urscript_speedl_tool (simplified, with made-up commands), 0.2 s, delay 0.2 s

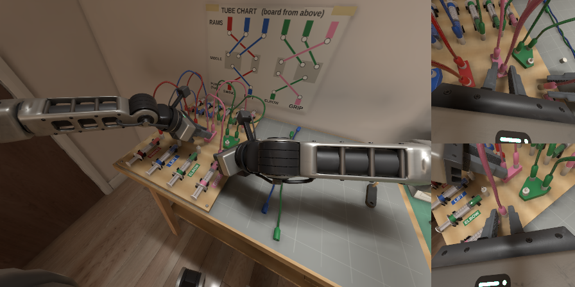R 18 332 307, -42 65 64, 84 1 54, 21. L -33 327 404, 64 65 41, 54 0 -84, 22. Base. Head 13 43. Camera 378, 0 68 73, 100 0 0

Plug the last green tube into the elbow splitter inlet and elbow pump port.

right: speedl(in_tool([0.088, -0.002, -0.154, 0.00, 0.00, 0.00]), a=5)
right: rq_move(205)
left: speedl(in_tool([0.088, -0.003, -0.158, 0.00, 0.00, 0.00]), a=5)
left: rq_move(207)
set_base([0.000, 0.000, 0.00])
set_head([0.00, 0.00])
